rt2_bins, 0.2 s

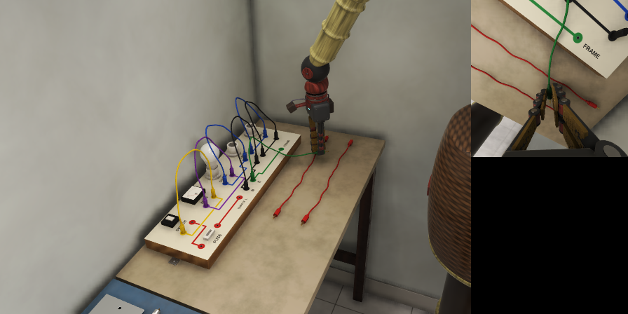R 558 -201 58, -4 -4 -100, 60 -80 1, 11. Base. Camera 145 1004 878, 43 -71 -55, -88 -46 -9

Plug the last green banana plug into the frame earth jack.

0 136 129 149 149 97 122 255 128 128 128
